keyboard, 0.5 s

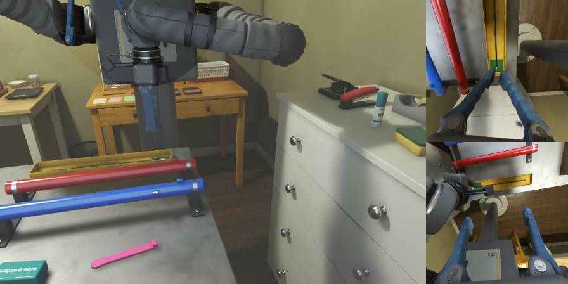R -271 72 755, 0 100 0, -98 0 -22, 124. L -158 282 713, -2 100 1, 1 -1 100, 11. Camera 390, -1 42 91, 100 2 0

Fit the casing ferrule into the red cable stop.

L> a8 f49 s2 q7
